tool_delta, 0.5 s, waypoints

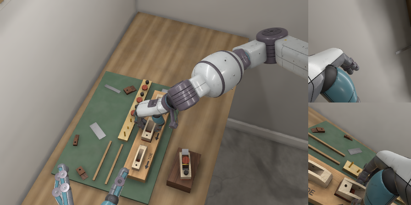R -10 1055 644, 2 100 0, -94 2 34, 31, tips 22 30 153, 30 80 154, 6 82 154. L -137 702 299, 5 -17 98, 100 -1 -5, 119, tips 22 14 152, 30 -130 154, 6 -130 154. Base. Camera 1130, 1 81 58, 100 -1 0

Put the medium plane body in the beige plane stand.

R502500490519506499485t501517496i500490498m500495498 L500500500 B500500500
